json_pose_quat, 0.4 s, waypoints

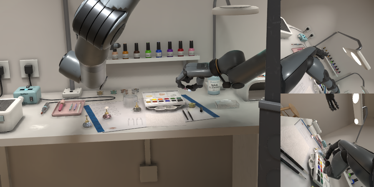R 458 -275 97, 65 -8 -76, 62 63 47, 0, tips 17 35 108, 24 53 109, 6 44 69, -13 41 61. L 511 65 297, -8 -99 8, -99 8 8, 96, tips 17 13 122, 29 -106 124, 6 -107 125, -18 -107 121. Camera -550 1017 497, 67 -70 -25, -73 -68 -4
{"right": {"position": [0.458, -0.275, 0.097], "rotation": [0.331, 0.414, 0.840, 0.114], "gripper": 0.000, "thumb": [0.017, 0.035, 0.108], "index": [0.024, 0.053, 0.109], "middle": [0.006, 0.044, 0.069], "ring": [-0.013, 0.041, 0.061]}, "left": {"position": [0.511, 0.065, 0.297], "rotation": [0.559, 0.480, -0.479, 0.477], "gripper": 0.096, "thumb": [0.017, 0.013, 0.122], "index": [0.029, -0.106, 0.124], "middle": [0.006, -0.107, 0.125], "ring": [-0.018, -0.107, 0.121]}}

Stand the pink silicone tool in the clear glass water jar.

{"right": {"position": [0.503, -0.269, 0.119], "rotation": [0.248, 0.561, 0.754, 0.234], "thumb": [0.018, 0.037, 0.106], "index": [0.025, 0.051, 0.108], "middle": [0.006, 0.044, 0.070]}}
